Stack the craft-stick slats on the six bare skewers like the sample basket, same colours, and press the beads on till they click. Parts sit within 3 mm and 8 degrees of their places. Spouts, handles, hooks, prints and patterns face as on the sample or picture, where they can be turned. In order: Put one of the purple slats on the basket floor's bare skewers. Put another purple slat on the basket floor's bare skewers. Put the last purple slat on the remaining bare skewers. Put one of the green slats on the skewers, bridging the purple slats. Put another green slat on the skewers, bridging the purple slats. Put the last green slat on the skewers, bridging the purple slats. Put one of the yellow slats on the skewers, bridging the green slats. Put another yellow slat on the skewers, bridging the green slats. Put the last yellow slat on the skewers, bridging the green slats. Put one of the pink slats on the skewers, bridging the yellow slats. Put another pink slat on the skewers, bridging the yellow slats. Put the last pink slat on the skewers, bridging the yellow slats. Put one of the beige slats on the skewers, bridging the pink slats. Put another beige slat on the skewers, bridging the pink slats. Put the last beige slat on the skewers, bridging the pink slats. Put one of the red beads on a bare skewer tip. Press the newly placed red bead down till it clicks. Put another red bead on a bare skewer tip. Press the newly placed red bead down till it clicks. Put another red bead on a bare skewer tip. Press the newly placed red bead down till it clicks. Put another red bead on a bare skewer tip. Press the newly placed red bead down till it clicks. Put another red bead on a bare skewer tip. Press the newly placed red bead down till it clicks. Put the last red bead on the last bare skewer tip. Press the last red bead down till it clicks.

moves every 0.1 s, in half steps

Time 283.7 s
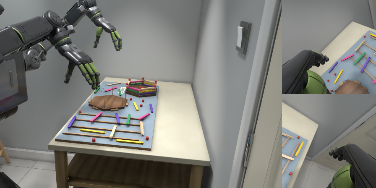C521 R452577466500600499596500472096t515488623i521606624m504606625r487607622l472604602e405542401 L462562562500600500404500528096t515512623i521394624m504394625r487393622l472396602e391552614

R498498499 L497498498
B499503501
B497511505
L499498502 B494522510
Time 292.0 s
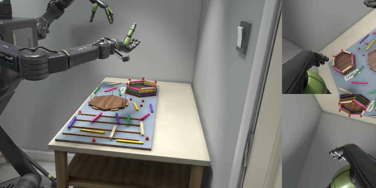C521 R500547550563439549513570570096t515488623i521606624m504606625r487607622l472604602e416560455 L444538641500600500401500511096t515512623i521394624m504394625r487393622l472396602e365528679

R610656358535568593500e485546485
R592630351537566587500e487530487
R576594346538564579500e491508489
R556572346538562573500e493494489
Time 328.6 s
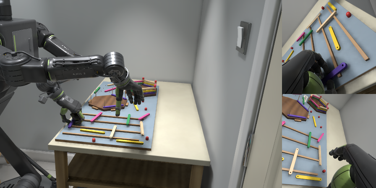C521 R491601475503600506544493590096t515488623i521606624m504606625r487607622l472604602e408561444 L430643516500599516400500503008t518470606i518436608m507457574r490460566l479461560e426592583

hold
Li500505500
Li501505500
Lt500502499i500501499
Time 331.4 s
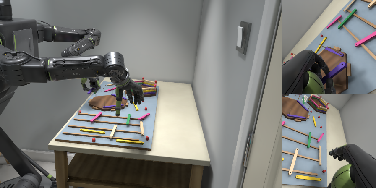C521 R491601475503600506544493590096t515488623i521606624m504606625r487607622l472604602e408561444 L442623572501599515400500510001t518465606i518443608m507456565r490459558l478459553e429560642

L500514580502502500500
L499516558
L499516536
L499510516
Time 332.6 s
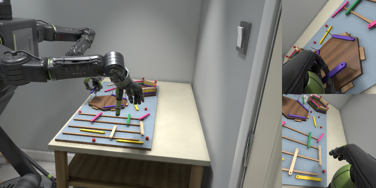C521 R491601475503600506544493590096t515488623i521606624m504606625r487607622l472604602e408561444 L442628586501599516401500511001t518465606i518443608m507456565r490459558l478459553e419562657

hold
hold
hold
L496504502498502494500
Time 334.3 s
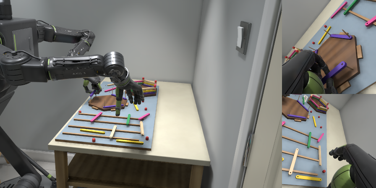C521 R491601475503600506544493590096t515488623i521606624m504606625r487607622l472604602e408561444 L442632586506599515401504513001t518465606i518443608m507456565r490458557l478459552e418566656

L498522500
L498524502
L498524502
L498524500
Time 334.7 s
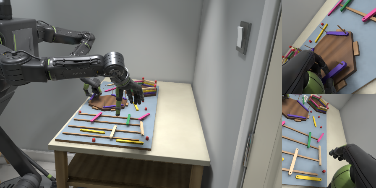C521 R491601475503600506544493590096t515488623i521606624m504606625r487607622l472604602e408561444 L442637586506599516401504513001t518465606i518443608m507456565r490458557l478459552e418569656

L498522500
L500516500e504504496
L500510502e504500496
hold
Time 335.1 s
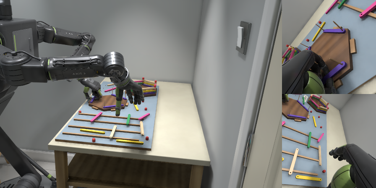C521 R491602475503600506544493590096t515488623i521606624m504606625r487607622l472604602e408561444 L442641586506599515401504513001t518466606i519444607m507456565r490458557l478459552e419570655

hold
hold
L498504502500500504500
hold
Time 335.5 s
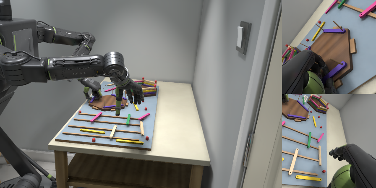C521 R491601475503600506544493590096t515488623i521606624m504606625r487607622l472604602e408561444 L442641586505599515401503513001t518466606i519444607m507456565r490458557l478459552e418570655

L496506502500500504500
L496508502
hold
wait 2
L496508502502500504500
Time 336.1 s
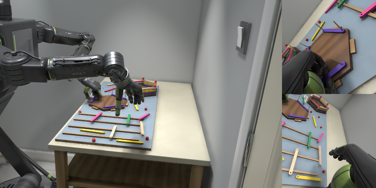C521 R491601475503600506544493590096t515488623i521606624m504606625r487607622l472604602e408561444 L442641586504599515401502513001t518466606i519444607m507456565r490458557l478459552e418570655

L496510502
L496510502500500504500
hold
hold
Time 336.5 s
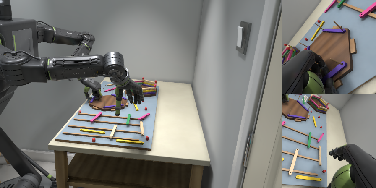C521 R491601475503600506544493590096t515488623i521606624m504606625r487607622l472604602e408561444 L442641586503599514401501513001t518466606i519444607m507456565r490458557l478459552e418569656

L496504502t500498500i500502500
L496498502t500499500i500501500
L496496502t500501500i500499500
L496494502t500504501i500497499
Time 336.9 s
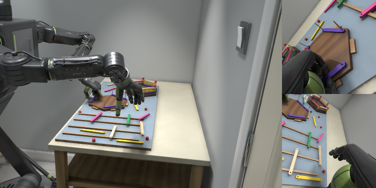C521 R491602475503600506544493590096t515488623i521606624m504606625r487607622l472604602e408561444 L442641586502599514401500513003t518467606i518442607m507456565r490458557l478459552e418569656

L496490500t500504500i500496499
L498482500
L498468500t500500499i500497500m500501503r500500502l500500502
L498456502i499498501m500500506
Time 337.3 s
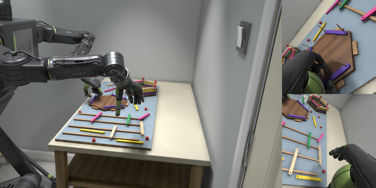C521 R491601475503600506544493590096t515488623i521606624m504606625r487607622l472604602e408561444 L442638586502599515401500513008t518470606i518439606m507456565r490458558l478459553e418568656

L498452500t499500500i499498501m500501507r500502506l501503504
L500452504m500500506l500501503e500470504
L507456515r500500504l500500503
L518462531498500500500r500500502l500500503
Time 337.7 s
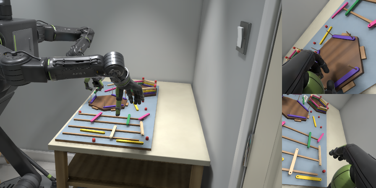C521 R491601475503600506544493590096t515488623i521606624m504606625r487607622l472604602e408561444 L443627588502599514401500513008t517470606i518437607m507457573r490459563l478460557e417562659

L529470563494502502500m499500501r500500502l501500502
L537476589492502501500
L528486603490500501500r500500502l501500501
L512496603490500501500m500500501l500501501
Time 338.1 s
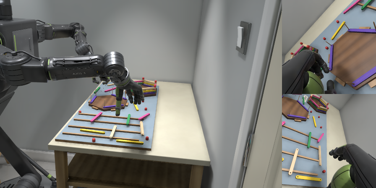C521 R491601475503600506544493590096t515488623i521606624m504606625r487607622l472604602e408561444 L449623604501600509401499513008t517470606i518437607m506457574r490460565l479460559e398557674

L492508602490500501500
L474518596490500499500
L459528583492500499500
L452536570494500502500
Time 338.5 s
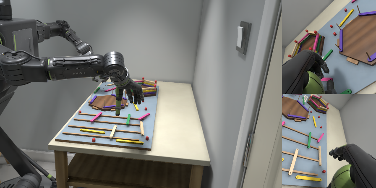C521 R491601475503600506544493590096t515488623i521606624m504606625r487607622l472604602e408561444 L443628626500600502401500514008t517470606i518437607m506457574r490460566l478461560e372556682

L460542549494500502500
L474544530
L485540511
L494532502
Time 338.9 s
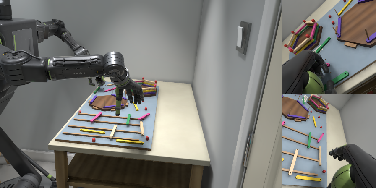C521 R491601475503600506544493590096t515488623i521606624m504606625r487607622l472604602e408561444 L438636632500600499401500514008t517470606i518437607m506457574r490460566l478461560e364555683

L498520498
L498512498
L498504500
L498500500
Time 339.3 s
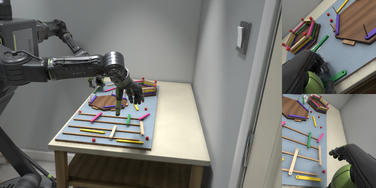C521 R491601475503600506544493590096t515488623i521606624m504606625r487607622l472604602e408561444 L438640632500600500401500514008t517470606i518437607m506457574r490460566l478461560e366555683

hold
hold
L498506498
L498514498
L498516500
